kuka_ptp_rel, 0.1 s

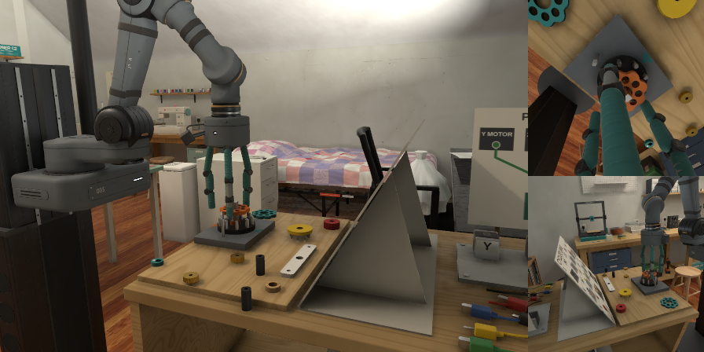R joints -4 -6 8 132 -12 47 -93, 462 52 83, -1 0 -100, 100 0 -1, 75. Torso joints 729. Base. Camera 891 -716 330, -40 90 -20, 92 40 -2

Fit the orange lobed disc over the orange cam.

PTP_REL {A1 0.04, A2 0.03, A3 0.38, A4 0.11, A5 0.16, A6 -0.57, A7 0.09}
GRIP(70.9)
